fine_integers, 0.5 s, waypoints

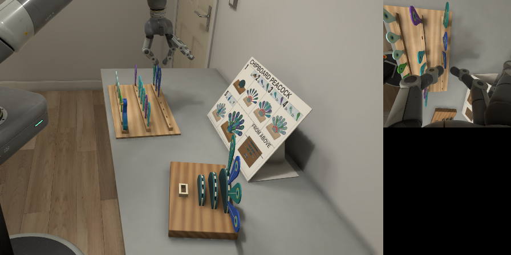R 323 688 193, 11 5 -99, 88 47 12, 14, tips 0 -20 175, 30 124 157, 0 17 178, -30 122 159. Base. Camera 672 -567 694, -12 84 -53, 97 21 11
32274,68790,19296,15811,26306,1531,1406,0,-2001,17542,3034,12433,15715,0,1734,17817,-3034,12231,15917,0,0,0

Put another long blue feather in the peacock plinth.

32240,69069,18912,15834,26333,1639,1455,0,-1922,17535,3034,12367,15801,0,1773,17815,-3034,12523,15668,-2,1,4
